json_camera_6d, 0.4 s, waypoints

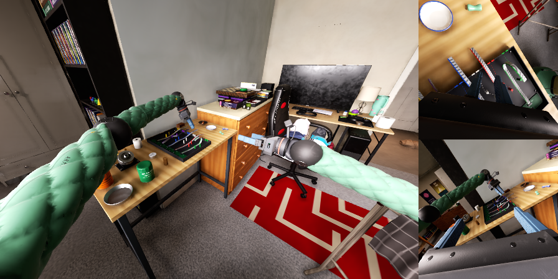R 166 -11 591, -73 -27 63, 67 -7 74, 110. L -118 -94 983, 43 81 39, 7 40 -91, 28. Camera 1340, 0 -87 -48
{"right": {"position": [0.166, -0.011, 0.591], "rotation": [0.151, -0.961, -0.233, 0.670, -0.074, 0.739], "gripper": 0.110}, "left": {"position": [-0.118, -0.094, 0.983], "rotation": [0.899, -0.424, -0.111, 0.075, 0.398, -0.914], "gripper": 0.028}}

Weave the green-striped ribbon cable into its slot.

{"right": {"position": [0.165, -0.011, 0.590], "rotation": [0.150, -0.960, -0.235, 0.670, -0.076, 0.738], "gripper": 0.110}, "left": {"position": [-0.103, -0.080, 0.968], "rotation": [0.687, -0.124, -0.716, -0.570, 0.519, -0.637], "gripper": 0.028}}
